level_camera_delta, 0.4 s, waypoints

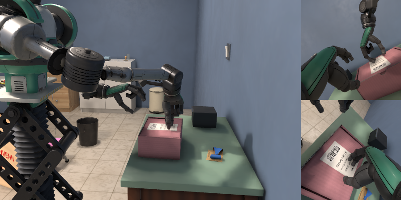R 75 348 994, 3 99 -12, 12 11 99, 41, tips 15 21 125, 25 82 126, 7 72 125, -10 41 66, -21 39 60. L -54 300 1100, 73 67 -13, -66 75 9, 59, tips 15 -10 124, 24 -84 125, 6 -84 125, -10 -40 66, -21 -39 59. Base. Camera 450, 0 25 97, 100 -1 0

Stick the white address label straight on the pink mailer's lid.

R495507500500500500494t500501500i499487498m500500500r500500499l500499499 L491493527500500500501t500500500i500500500m500500500r500500500l501500499 B500500500
